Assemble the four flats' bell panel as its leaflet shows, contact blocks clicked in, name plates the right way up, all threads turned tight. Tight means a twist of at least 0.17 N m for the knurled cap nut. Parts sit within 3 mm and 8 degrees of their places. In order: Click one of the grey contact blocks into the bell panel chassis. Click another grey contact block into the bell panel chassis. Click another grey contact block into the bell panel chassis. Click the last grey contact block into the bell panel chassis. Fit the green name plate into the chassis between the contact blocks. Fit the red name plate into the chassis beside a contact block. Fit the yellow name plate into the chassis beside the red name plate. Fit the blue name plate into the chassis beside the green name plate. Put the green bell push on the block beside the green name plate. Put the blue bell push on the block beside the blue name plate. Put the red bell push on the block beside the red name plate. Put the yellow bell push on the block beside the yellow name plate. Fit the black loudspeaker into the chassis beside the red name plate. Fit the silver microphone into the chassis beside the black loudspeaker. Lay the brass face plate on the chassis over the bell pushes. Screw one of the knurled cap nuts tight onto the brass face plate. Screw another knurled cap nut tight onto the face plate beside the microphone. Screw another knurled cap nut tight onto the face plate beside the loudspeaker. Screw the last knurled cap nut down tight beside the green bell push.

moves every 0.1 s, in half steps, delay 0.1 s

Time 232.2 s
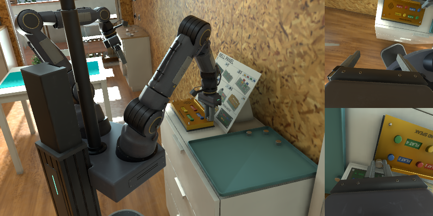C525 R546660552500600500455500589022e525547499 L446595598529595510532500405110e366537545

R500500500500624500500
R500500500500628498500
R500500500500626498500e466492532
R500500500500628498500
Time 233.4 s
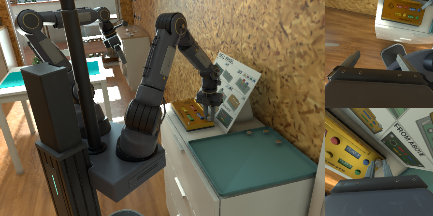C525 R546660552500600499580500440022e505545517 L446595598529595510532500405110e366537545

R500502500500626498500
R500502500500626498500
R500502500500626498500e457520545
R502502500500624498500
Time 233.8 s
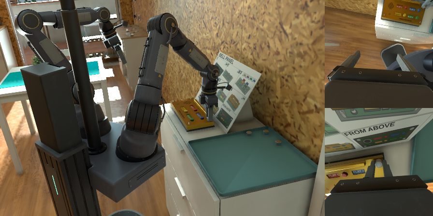C525 R546660552500600500503500400022e497547525 L446595598529595510532500405110e366537545

R500502500500626498500
R500502500500626498500e459530545
R500502498500626498500
R500502498502628498500
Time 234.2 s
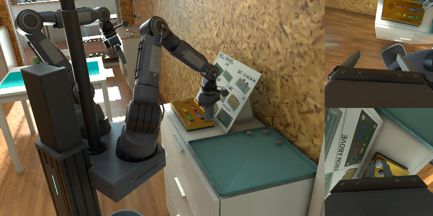C525 R546660552500600499417500443022e487553535 L446595598529595510532500405110e366537545

R500502498502624498500e463540541
R500502498500626500500
R500502498500628500500
R500502498500624498500
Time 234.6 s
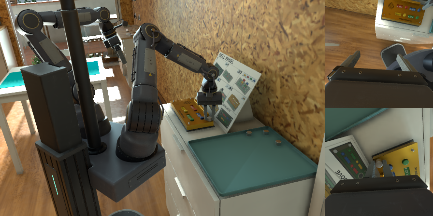C525 R546660552500600500402500518022e482559541 L446595598529595510532500405110e366537545

R500502498500618498510
R500500500500576500509
R500500500500532500500e491518511
hold
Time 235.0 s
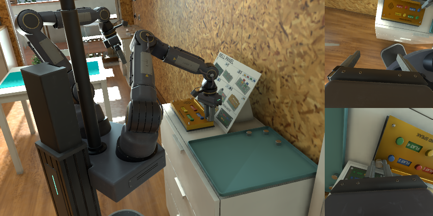C525 R546660552500600500441500581022e477566547 L446595598529595510532500405110e366537545

hold
hold
R498500496
hold
hold
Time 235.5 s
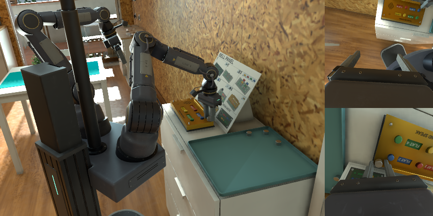C525 R546660552500600500443500582031e476567547 L446595598529595510532500405110e366537545

hold
R500498498500450500500
R500498498500400500500
R500498498500378500500
R498498498500376500500e526464470
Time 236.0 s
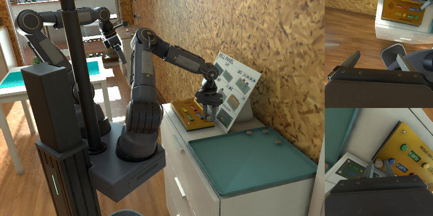C525 R546660552500600500414500550031e479563545 L446595598529595509532500405110e366537545

R498498498500372500500
R500498498500374500500
R500498498500376500500
R500498498500374500500
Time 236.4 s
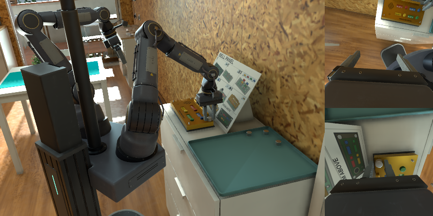C525 R546660552500600500407500465031e485555538 L446595598529595509532500405110e366537545

R498500498500372500500
R500500498500372500500e537478463
R500498498500374500500
R500498498498376500500
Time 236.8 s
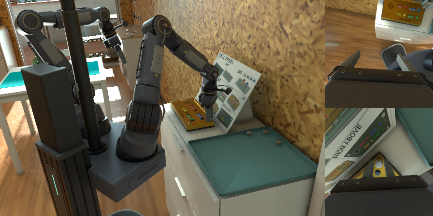C525 R546660552500600500470500405031e493549529 L446595598529595509532500405110e366537545

R498498498498376500500
R498500498500374500500
R500498498500372502500
R500498498500376502500e538492467
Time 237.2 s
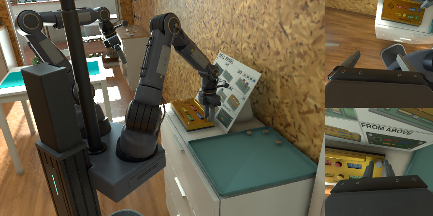C525 R546660552500600500556500417031e501546521 L446595598529595509532500405110e366537545

R500498498500376500500
R498500498500376500500
R500498498500374500500
R500498498500374500500
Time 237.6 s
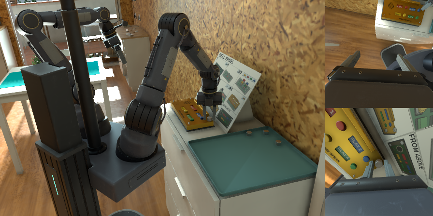C525 R546660552500600500600500491031e509544514 L446595598529595509532500405110e366537545

R498498498500376500500
R498500498500374500500e530504474
R498500500500376500500
R498500500500376500500
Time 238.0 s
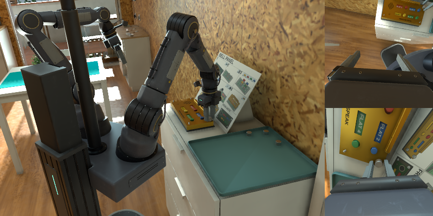C525 R546660552500600500570500572031e516545507 L446595598529595510532500405110e366537545

R500498498500374500500
R500498498500374500500
R500498498500372500500e526510478
R498500500500372502500
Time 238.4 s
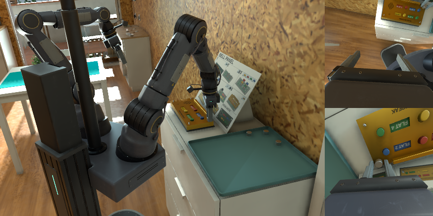C525 R546660552500600500488500599031e522546501 L446595598529595510532500405110e366537545

R498500500500374500500
R498500498500382500469
R500498498500426500500
R500498498500470500500
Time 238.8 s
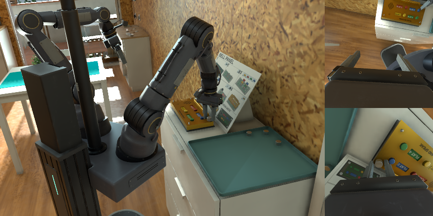C525 R546660552500600500418500557031e527549497 L446595598529595510532500405110e366537545

hold
hold
hold
R500498498500510500500
R500500498500550500500
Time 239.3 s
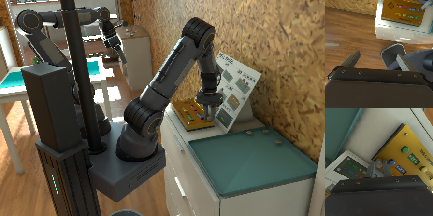C525 R546660552500600500414500552022e528549496 L446595598529595510532500405110e366537545

R500500498500596500500
R498500498500622500500e470488526
R498500498500628500500
R498500498500626500500
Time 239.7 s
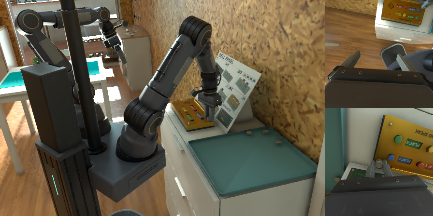C525 R546660552500600500455500589022e525548499 L446595598529595510532500405110e366537545

R498500500500624500500
R498500500500624498500
R498500500500626498500
R498500500500628500500e465492534
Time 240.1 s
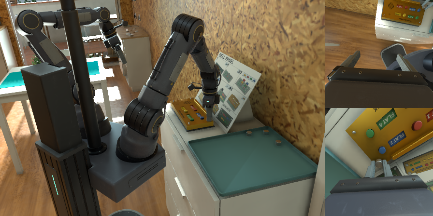C525 R546660552500600500540500591022e519546504 L446595598529595510532500405110e366537545

R500500500500626500500
R500500500500626500500
R500500500500624498500
R500500500500624498500
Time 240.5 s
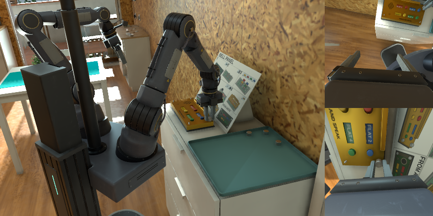C525 R546660552500600500597500524022e513545510 L446595598529595510532500405110e366537545

R500500500500624498500e461502537
R500500500500624498500
R500500500500628498500
R502500500500628498500
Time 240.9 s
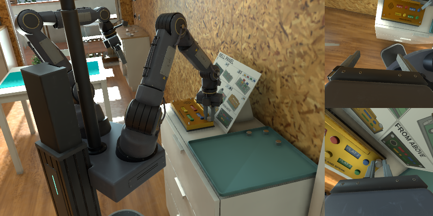C525 R546660552500600500581500441022e505545517 L446595598529595510532500405110e366537545

R502500500500626498500e457514543
R502500500500626498500
R502500500500624498500
R502500500500626498500
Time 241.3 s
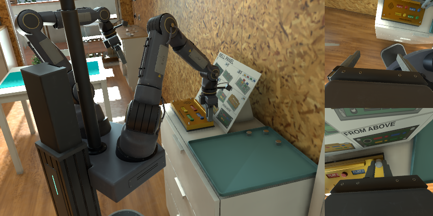C525 R546660552500600500504500400022e497547525 L446595598529595510532500405110e366537545

R502500498500626498500
R502500498500626498500e457532547
R502500498500626498500
R500500498500626498500
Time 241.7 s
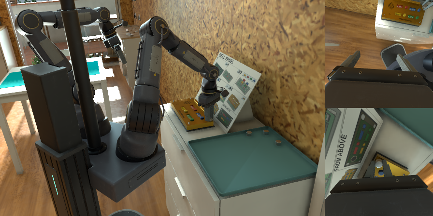C525 R546660552500600500425500434022e489552533 L446595598529595510532500405110e366537545

R500500498500626498500
R500500498500626500500
R500500498500624500500e467544540
R500500498500626500500
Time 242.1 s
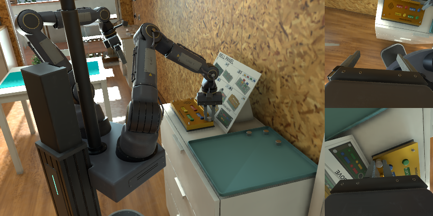C525 R546661552500600500402500518022e482559541 L446595598529595510532500405110e366537545

R500500498500620500510
R500500498500576498509
R500500498500532498500
hold
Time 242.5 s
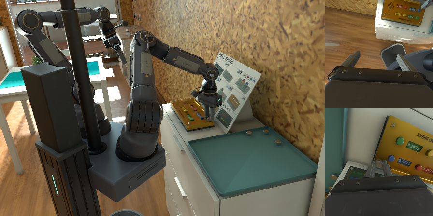C525 R546661552500600500441500581022e477566547 L446595598529595510532500405110e366537545

hold
hold
R498498498
hold
hold
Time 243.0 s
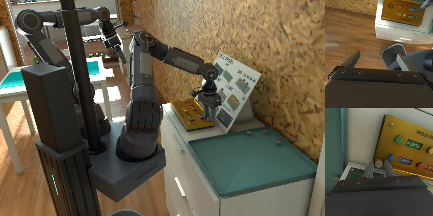C525 R546661552501600500443500582031e477566547 L446595598529595510532500405110e366537545

hold
R500500498500450502500
R500500498500400502500e522472479
R500498498500374500500
R500498498500374500500
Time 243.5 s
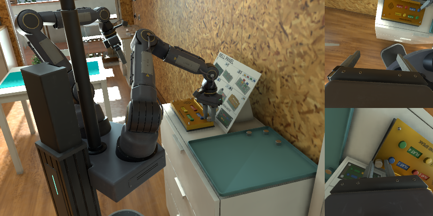C525 R546661552500600500420500560031e479563545 L446595598529595509532500405110e366537545

R500498498500372500500
R500500498500376500500
R498498498500374500500e533468464
R500498498500376500500
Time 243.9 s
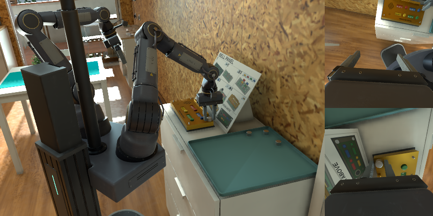C525 R546661552500600500403500474031e485555538 L446595598529595509532500405110e366537545

R500498498500376500500
R500498498500374500500
R498498498500376500500
R498500498500374500500e539482463
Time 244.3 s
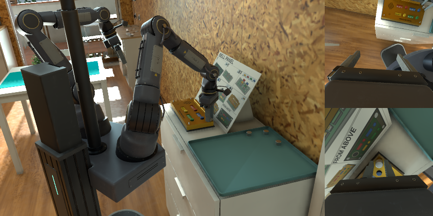C525 R546661552500600500459500409031e493549530 L446595598529595509532500405110e366537545

R500500498500374500500
R500498498500376500500
R500498498500376502500
R498498498500376500500
